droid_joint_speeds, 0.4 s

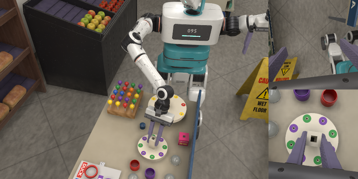R joints 102 16 -126 66 -90 58 76, 666 -179 28, 37 -15 -92, -38 -92 0, 30. L joints 146 58 -105 103 -52 115 -130, 340 300 353, 0 0 -100, 0 -100 0, 128. Torso joints 315. Base. Camera 1371 -206 1027, -73 -7 -68, -9 100 0

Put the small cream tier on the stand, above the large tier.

[0.11, 0.03, 0.05, 0.04, 0.06, 0.10, -0.05, 0.85, 0.00, 0.00, 0.00, 0.00, 0.00, 0.00, 0.00, 0.00, 0.000, 0.000, 0.000, 0.000]
